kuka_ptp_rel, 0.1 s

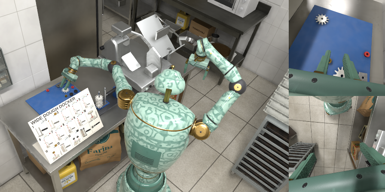R joints 158 23 -92 87 -91 141 -161, 337 -85 459, 0 0 -100, 0 100 0, 110. L joints 101 36 100 67 -114 -77 -82, 149 765 94, -65 15 -74, 23 97 0, 31. Torso joints 268. Base. Camera -979 -215 1498, 67 22 -71, 40 -91 11

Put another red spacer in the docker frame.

R: PTP_REL {A1 0.17, A2 -0.04, A3 0.00, A4 -0.08, A5 0.00, A6 0.13, A7 -0.09}
L: PTP_REL {A1 0.09, A2 0.71, A3 0.43, A4 0.12, A5 0.07, A6 3.91, A7 -5.55}
